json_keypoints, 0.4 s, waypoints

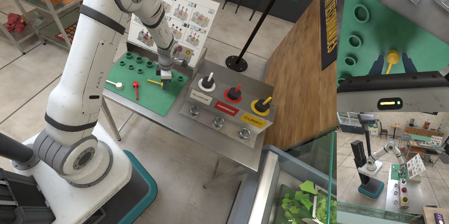R 546 130 31, 0 0 -100, -63 -78 0, 46. Base. Camera 124 -259 687, 41 32 -85, 72 -69 9
{"arm": {"points": [546.4, 130.2, 151.1, 566.7, 155.7, 31.0, 525.4, 104.4, 31.2]}, "base": [0.0, 0.0, 0.000]}

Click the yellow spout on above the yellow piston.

{"arm": {"points": [545.7, 130.6, 144.9, 552.5, 137.8, 24.9, 539.9, 122.2, 25.0]}}
